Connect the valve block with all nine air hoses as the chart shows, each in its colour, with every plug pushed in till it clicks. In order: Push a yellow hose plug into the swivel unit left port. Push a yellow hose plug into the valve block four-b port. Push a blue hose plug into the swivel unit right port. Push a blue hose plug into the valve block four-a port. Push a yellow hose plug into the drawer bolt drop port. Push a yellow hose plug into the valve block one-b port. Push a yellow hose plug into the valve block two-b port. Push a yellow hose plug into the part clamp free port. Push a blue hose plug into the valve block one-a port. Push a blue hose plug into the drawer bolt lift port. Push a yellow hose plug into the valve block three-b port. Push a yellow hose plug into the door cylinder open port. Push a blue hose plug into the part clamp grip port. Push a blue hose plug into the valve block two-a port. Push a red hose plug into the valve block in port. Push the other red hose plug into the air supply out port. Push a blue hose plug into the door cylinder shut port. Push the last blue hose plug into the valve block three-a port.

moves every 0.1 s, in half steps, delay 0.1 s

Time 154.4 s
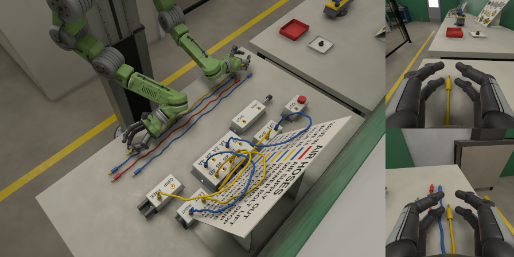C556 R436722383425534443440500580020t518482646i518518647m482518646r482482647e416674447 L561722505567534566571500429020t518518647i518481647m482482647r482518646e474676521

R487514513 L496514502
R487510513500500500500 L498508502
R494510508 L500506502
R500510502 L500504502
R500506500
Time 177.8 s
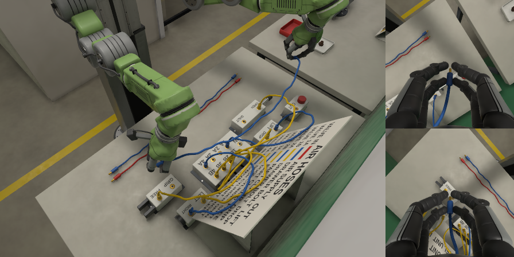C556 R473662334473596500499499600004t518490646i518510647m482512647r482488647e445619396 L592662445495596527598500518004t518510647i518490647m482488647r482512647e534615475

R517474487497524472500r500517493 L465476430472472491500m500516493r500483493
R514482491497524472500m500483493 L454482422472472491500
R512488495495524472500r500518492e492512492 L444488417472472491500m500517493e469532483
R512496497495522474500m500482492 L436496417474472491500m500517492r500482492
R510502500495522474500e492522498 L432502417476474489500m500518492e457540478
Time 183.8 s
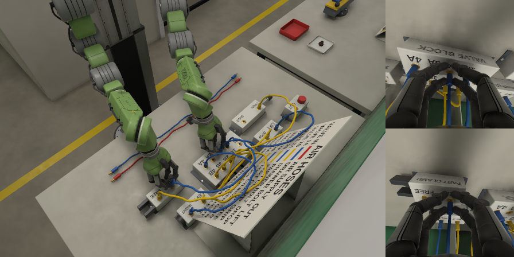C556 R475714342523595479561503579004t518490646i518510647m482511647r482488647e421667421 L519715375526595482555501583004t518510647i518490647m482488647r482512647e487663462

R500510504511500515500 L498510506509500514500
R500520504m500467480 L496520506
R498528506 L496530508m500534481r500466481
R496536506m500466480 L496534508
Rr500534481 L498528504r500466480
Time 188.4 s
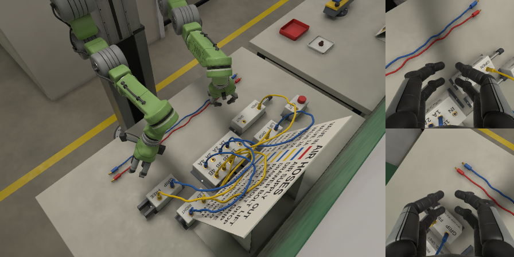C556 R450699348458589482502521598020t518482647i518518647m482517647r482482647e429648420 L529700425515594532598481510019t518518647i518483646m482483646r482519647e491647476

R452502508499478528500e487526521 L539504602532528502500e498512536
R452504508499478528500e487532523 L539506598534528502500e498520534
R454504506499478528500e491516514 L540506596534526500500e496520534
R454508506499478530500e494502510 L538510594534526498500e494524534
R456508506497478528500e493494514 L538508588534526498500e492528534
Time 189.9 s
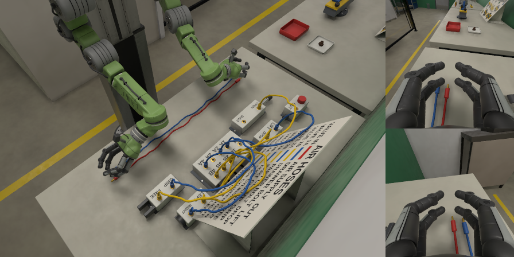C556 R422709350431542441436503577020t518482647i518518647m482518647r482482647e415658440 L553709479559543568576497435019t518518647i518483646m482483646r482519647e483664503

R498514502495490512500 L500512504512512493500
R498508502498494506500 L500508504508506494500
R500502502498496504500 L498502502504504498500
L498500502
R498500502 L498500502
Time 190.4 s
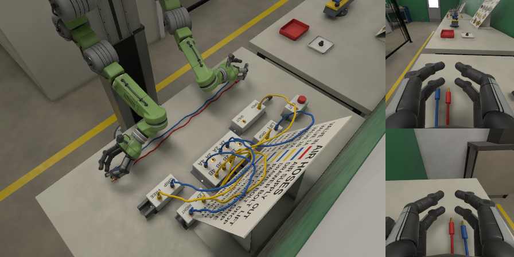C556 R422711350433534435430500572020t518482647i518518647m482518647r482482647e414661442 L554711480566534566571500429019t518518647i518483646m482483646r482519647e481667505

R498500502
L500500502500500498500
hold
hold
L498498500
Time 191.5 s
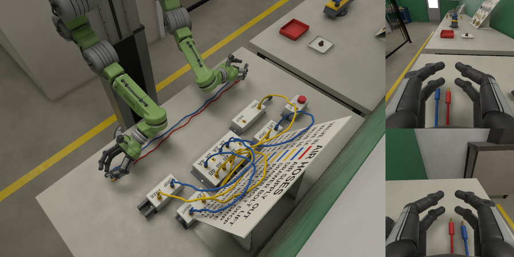C556 R422711350433534435430500572020t518482647i518518647m482518647r482482647e414661441 L554711480567534566571500429019t518518647i518483646m482483646r482519647e481667505

hold
R506510510500496500500 L494510498500504500500
R519526521500488500500e489526518 L486530489500508500500e498502502
R521542525500486500500 L485548487500510500500
R515550519500486500500 L488554489500510500500
R508546508 L494550494
R504538504 L498540500
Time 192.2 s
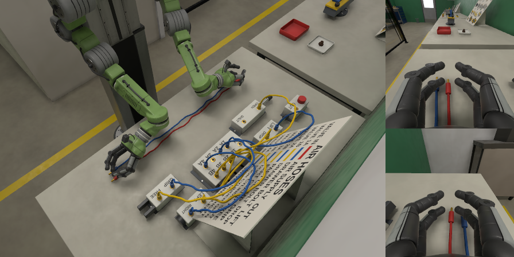C556 R426719353438534429425500566020t518482647i518518647m482518647r482482647e412666444 L551719477571533562566500425019t518518647i518483646m482483646r482519647e480670504

R504524498500498498500 L502526498
R508514492 L506514496
R508510492 L506510496
R502514496 L502510498
R498514500m500501500 L498510500
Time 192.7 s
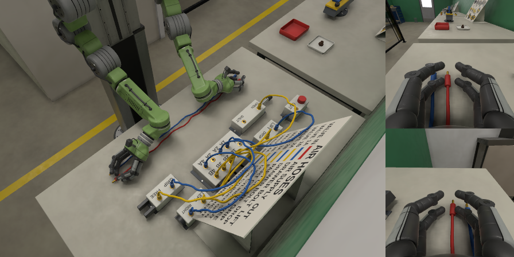C556 R428725352440534428423500564020t518482647i518518647m482517647r482482647e414668443 L552726476571533562565500424019t518518647i518483646m482482646r482519647e481672502

L498506500
Rt500501500i500499500m500502501r500501500 Lt500499500r500499500
Rt500505500i500495500m500498501r500505500 L498504502498500500500t500494499i500504500m500504500r500494499
Rm500498501 Lt500494500r500494500
Rt500505500i500495500m500498501r500505500 Lt500494500i500505500
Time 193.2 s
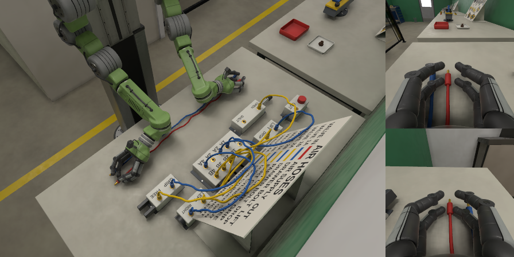C556 R429725352440535428423500564018t518483647i518517647m482512646r482483647e415669442 L552727476571534561565501424017t518516647i518483646m482482646r482517647e482673502

Rt500505500i500495500m500503501r500501500 Lt500495500i500505500m500499500r500495500
Rt500505500i500495500 Lt500495500i500505500m500499500r500495500
R498502502t500505500i500495500m500501500r500500499 Lt500495500i500505500r500495500
Rt500505500i500494500 Lt500495500i500505500m500501500r500495500
Rt500503500i500497500m500499500r500502500 Lt500495500i500505500r500499500
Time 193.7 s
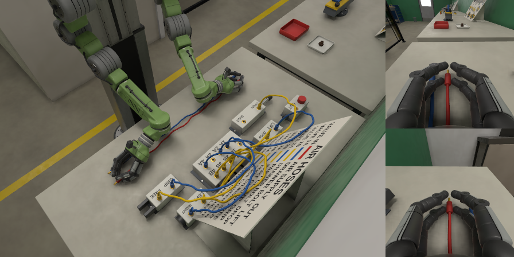C556 R428726352440535428423500564002t518491647i518509647m482513647r482485647e414669442 L552727476571534561565501424001t518507647i518490647m482481647r482510647e482673502

Rt500508496i500488494m500486495r500515495 Lt500495500i500505500
Rt500517489i500474483m500472485r500529485 Lt500497499i500503499m500505499r500499499
Rt500515491i500478486m500476487r500526487 Lt500505499i500498499m500511499r500500499
Rt500506496i500489494m500486494r500516494 Lm500512499
Rt500497500i500502500m500496499r500506499 Lm500513498r500500499
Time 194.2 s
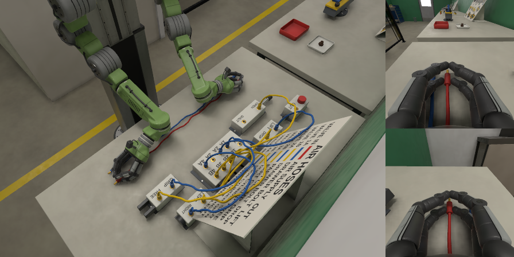C556 R428726352440535428423500564000t518495645i518505645m482511646r482487646e414669442 L552727476571534561565501424000t518505647i518491647m482482647r482510647e482673502

Rt500494501i500506501m500499501r500503500 Li500499500m500514498
Rr500504500 Lm500514497
Ri500504501m500497500 Lm500514496r500497499
Rr500506499
Rm500496499 Lm500513495r500495498
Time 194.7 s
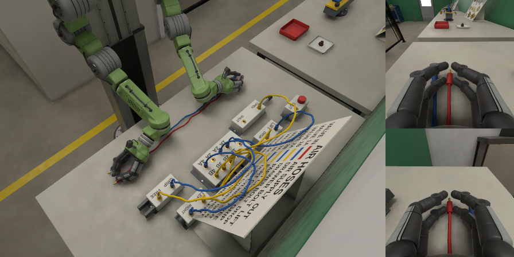C556 R428726352440535428423500564005t518489646i518511646m482513647r482486648e414669442 L552726476571534561565501424003t518510647i518490647m482487649r482514647e481673502

Rm500495499r500507498 Lr500494498
Lm500514494r500493498
R502496500t500501500i500499500m500494498r500508497 L504498498r500492498
R508482496m500493498r500509497 L508484490m500514494
R516462491502504498500 L515464481496496502500m500514494r500490497
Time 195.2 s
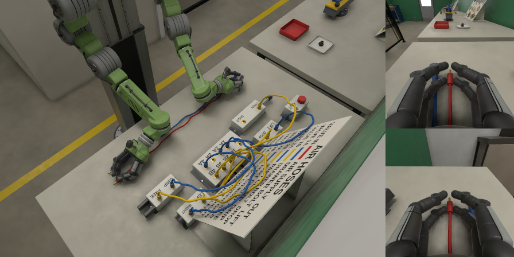C556 R428726352440535428423500564006t518489646i518511646m482513648r482487648e414669442 L552726476571534561565501424003t518510647i518490647m482489648r482514648e482673502

R525442485508514492500m500492497r500509497e523482479 L521444471488486509500r500489496
R531432481513524489500r500510497 L526432467481476517500m500512494r500487496
R531430481515528485500m500491496r500510496 L528430467479472519500r500486495
R529434479515528483500m500490496 L529434469477472519500
R527436477515528483500r500511496 L531436469477472517500m500512494r500485494
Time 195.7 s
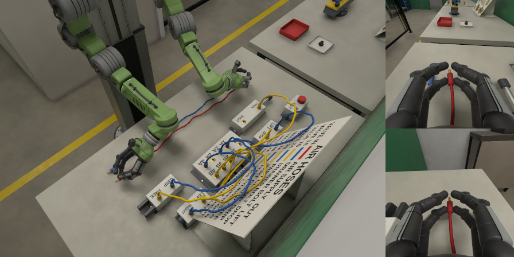C556 R434713348434544439433500574004t518490646i518510646m482513648r482488648e421664436 L557714469558547566575500434003t518510647i518490647m482490647r482515648e487665494

R527436475513528483500m500489496r500511496 L533436472475472517500r500484494
R525436475513528483500r500511495 L533438474475470515500r500483493
R525438473511528480500m500488495 L535438474475470513500r500483493
R525440473511528478500m500487495r500512495 L535438472473472513500r500483493
R525440473511528478500r500512495 L535440472473472511500r500482493
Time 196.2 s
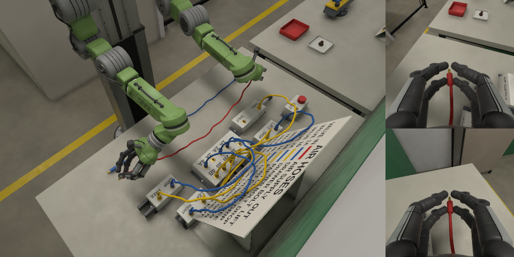C556 R441698342430561463453500588004t518490646i518510646m482513648r482488647e432652422 L565699461533568566589500455003t518510647i518490647m482489647r482513648e500651483

R525440473509530478500m500486494 L533442472474472509500m500514493r500482492
R527442473507530478500r500513494 L533444470472470509500m500515493r500482492
R527444473505528478500m500485494 L533444470472470507500r500482492
R529446473505528476500 L535446470472470505500m500516493r500482492
R527448473505530476500m500484493r500514494 L533448470472472503500m500517493
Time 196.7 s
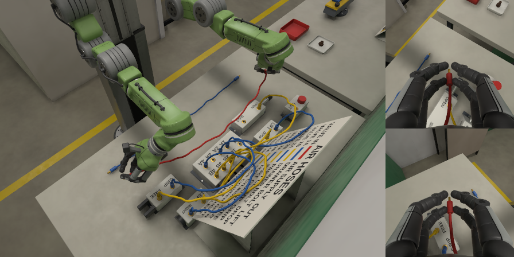C556 R449684335436575485477500597004t518490646i518510646m482513647r482488647e440636406 L574685452511584553598500480003t518510647i518490647m482488647r482512647e515635476

R529448475503530476500 L533450470472470501500r500481492
R529450475501530476500r500515494 L531452469472470501500r500481491
R529452475499530474500m500483493 L531454469472470499500m500518492r500481491
R527454475497530474500 L532456467472470497500m500519492r500481491
R529456477497530476500m500482492 L532458467472470495500r500481491
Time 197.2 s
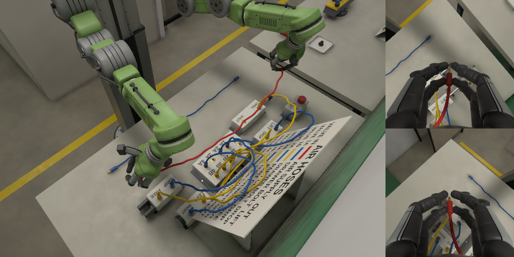C556 R457672329451587502504499600004t518490646i518510646m482513647r482488647e444621391 L583673442498594533600500506003t518510647i518490647m482487647r482511647e527624473

R531460481495530476500r500516493 L532460467472468495500m500520491
R537462488493530476500m500481492 L530464467474468493500m500521491r500480491
R542466496493530476500r500517493 L527466469474468491500e522490499
R550468502493532476500 L527470471476468491500m500522490
R557472513491532476500m500480491e504496492 L529472469476468489500e516498501
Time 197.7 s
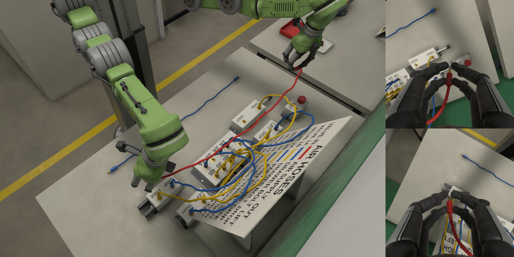C556 R468663324472595509530500595004t518490646i518510646m482512647r482488647e445614384 L591664432496599511594500533003t518510647i518490647m482487647r482511647e534621473

R563478521489532475500r500518492 L527480471477468487500m500523489r500480491
R569480529487532477500e508514506 L527482473479468487500e508514500
R574486538487532479500m500479490r500519492 L525486475481468487500m500524489
R580492546487532479500e523540531 L525492477481466485500r500479491e504510496
R584500554485532479500 L523500479483466485500m500525488
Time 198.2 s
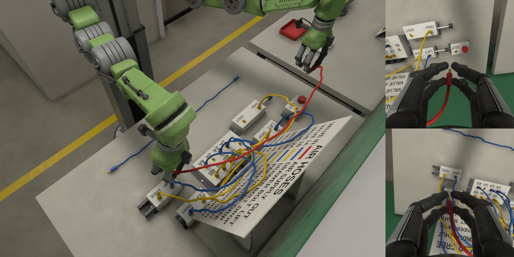C556 R486657328493600505556500583004t518490646i518510646m482512647r482488647e448616387 L599658423506600493581500559003t518510647i518490647m482487647r482511647e537622473

R587502560485532481500m500478490r500520491 L521504481485468485500
R589510566485532483500 L517510483487468485500m500525488r500478490
R587516570485530485500r500521491e529536557 L515516487487470483500e494556490
R585522574485528485500m500478489e527534561 L512522491489470485500m500526487e496542494
R583526576485528485500m500477489 L508528496493472488500r500477489
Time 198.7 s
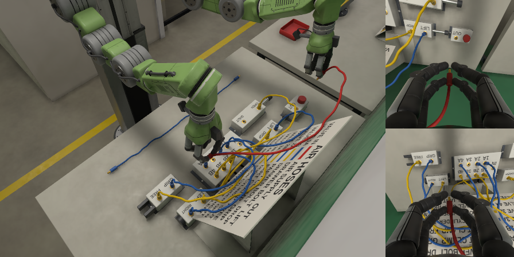C556 R509659342507599490577501564004t518490646i518510646m482512647r482488647e455630398 L605660418521596484561500580003t518510647i518490647m482488647r482512647e536631472

R577534576485528487500r500522490 L506532498493474488500
R573540576484526489500 L504538502495474488500
R568548577484526491500 L502546504494474490500m500527486r500476488
R564554579486524493500m500476488r500523489 L498554508496476490500
R556562579486522493500 L491562512498478492500
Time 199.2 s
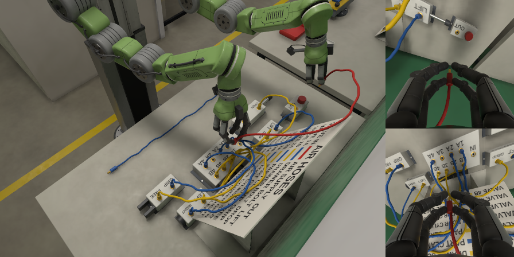C556 R530669360513596474590500544004t518490646i518510646m482512647r482488647e463644414 L608669417534593485540500592003t518510647i518490647m482488647r482512647e532642472

R546568576486522493500r500524489 L487566515498480494500m500527485
R537578574486520493500 L485574519498480494500m500528485r500475487
R525584569488518495500 L481584523498482494500
R513588561492514496500m500475487r500525488 L479586523500484496500
R502578544494510496500 L479576521500490498500
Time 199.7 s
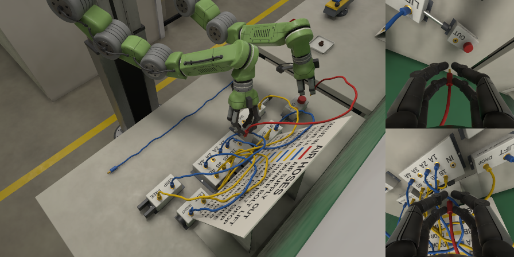C556 R542687379511591461596500527004t518490646i518510646m482512647r482488647e467656429 L606688422542590491522500597003t518510647i518490647m482488647r482512647e525657476

R493562530496506498500 L481558515500494498500m500529484r500474487
R491540518 L483540511r500474486
R492524510m500474486r500526487 L490522508
R494512504 L494512504
R494506502 L496506502500498500500m500530483r500473486
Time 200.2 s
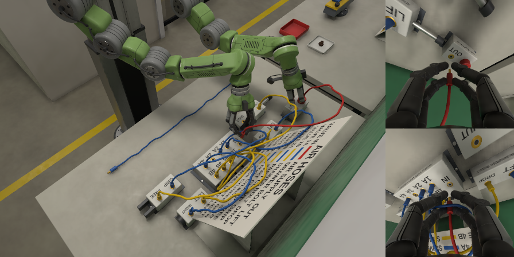C556 R542702386510590458598500522004t518490646i518510646m482512647r482488647e464663434 L603702425543590493517500599003t518510647i518490647m482488647r482512647e520666480

Rm500473486
Rr500527486 L496498502500500500500r500473485
hold
Rm500473485
Rr500528485 Lm500531482r500472485
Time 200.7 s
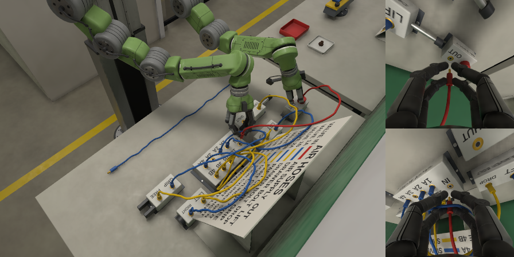C556 R542703386510590458598500522004t518490646i518510646m482512647r482488647e463664435 L603703426543590493517500599003t518510647i518490647m482488647r482512647e519666480

Rm500472485
R496498500 L494496498
R494498500r500529485 Lr500472484
L494496498m500532481
Rm500471484 Lr500471484
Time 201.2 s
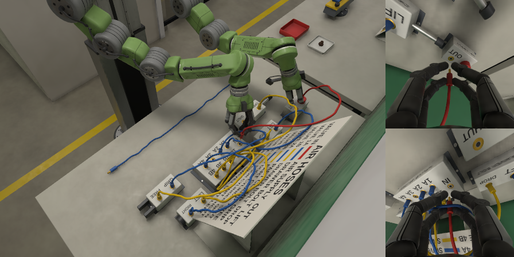C556 R542703386510590458598500522004t518490646i518510646m482512647r482488647e463664435 L602703425543590493517500599003t518510647i518490647m482488647r482512647e519666480

Rr500529484
hold
Rr500530484 Lm500533481
Lm500533480r500470483
R498492498m500470483r500530483
R498476492
R501456482502498500500r500531483
R499434472504494500500 Lm500534480
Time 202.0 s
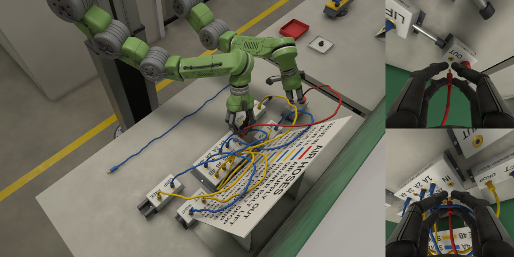C556 R542700385510590458597500522004t518490646i518510646m482512647r482488647e464663434 L602703425543590493517500599003t518510647i518490647m482488647r482512647e519666480

R496418462504492500500 Lr500469482
R490414455506490502500m500469482r500531482 Lm500534479
R482416451508488502500r500532482
R472420447508486502500
R465426444510484502500 Lm500535479r500468482
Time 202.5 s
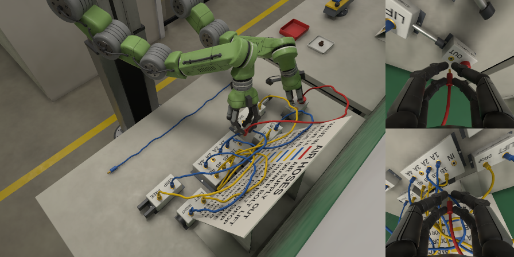C556 R540680375512592464595499531004t518490646i518510646m482512647r482488647e467653427 L602703425543590493517500599003t518510647i518490647m482488647r482512647e519666480

R457432442510484504500
R451438440512484505500m500468481r500533481 Lm500535478r500468481
R447442439512482507500
R447448441512482507500
R454460454508486504500m500467481 Lr500467481
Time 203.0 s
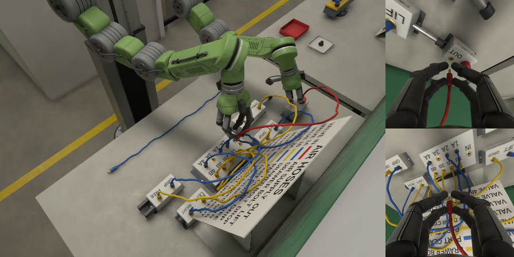C556 R529664360513596475589500545004t518490646i518510646m482512647r482488647e464642414 L602703425543590493517500599003t518510647i518490647m482488647r482512647e519666480

R463472468506490502500
R477482481504492502500r500534480
R486488489502496502500 Lr500467480
Rm500467480
R496498502m500466480 Lr500466480
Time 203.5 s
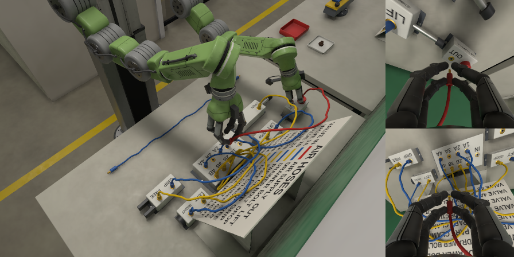C556 R523659353513597480586499551004t518490646i518510646m482512647r482488647e461636408 L602703425543590493517500599003t518510647i518490647m482488647r482512647e519666480

hold
Rr500535479
hold
Rm500466479 Lr500466479
R496498504
Rm500465479 Lr500465479
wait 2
Rr500535478
R496498504m500465478
R491498520498502500500 Lm500536477
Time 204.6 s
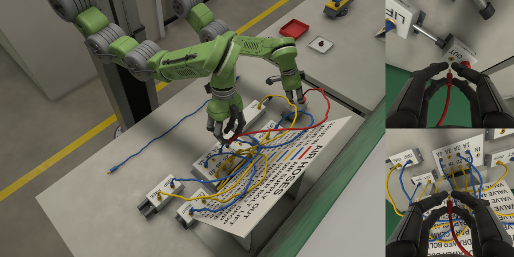C556 R523659354512597480586500551004t518490646i518510646m482512647r482488647e461636408 L602703425543590493517500599003t518510647i518490647m482488647r482511647e519666480

R488498539498504498500
R487502567496508498500e484520545 Lr500465478e502498498
R490510588494510498500e479520563 Le502500498
R499520598492512498500e485528569
R509530597492514498500e493536564
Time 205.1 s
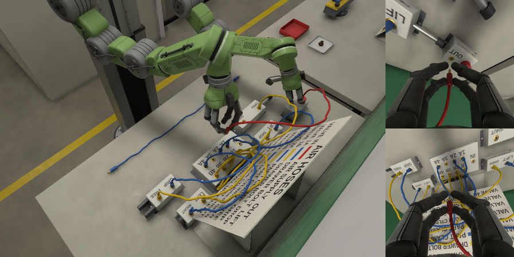C556 R521660365513596476588500547004t518490646i518510646m482512647r482489647e457640417 L602703425543590493517500599003t518510647i518490647m482488647r482511647e519666480

R520540589492514498500
R528550579494512498500
R535562568494512498500
R535570558494510498500
R538578542492512498500
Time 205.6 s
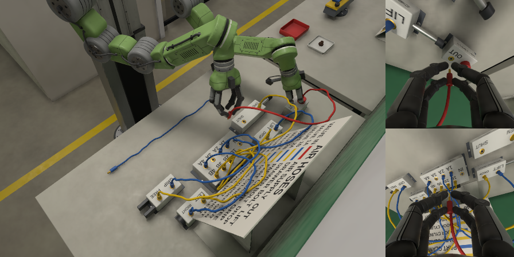C556 R527671387512594468593500537004t518490646i518510646m482512647r482489647e457651431 L602703425543590493517500599003t518510647i518490647m482488647r482511647e519667480

R539580528492512496500
R538584508492512496500
R534586492492512496500
R529574481494510496500
R521556477494508496500m500464477
